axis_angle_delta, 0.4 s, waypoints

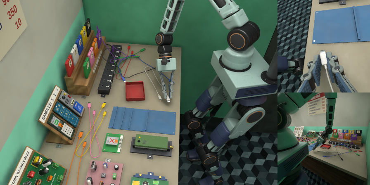R 345 -9 54, 4 64 -77, 100 -7 -1, 15. Base. Camera 667 921 1044, -13 -69 -71, -98 18 0

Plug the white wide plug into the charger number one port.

position: 2.3 -2.6 3.7; rotation: -0.55 -0.70 0.46 14.1; gripper: 0.0
base: 0.0 0.0 0.0
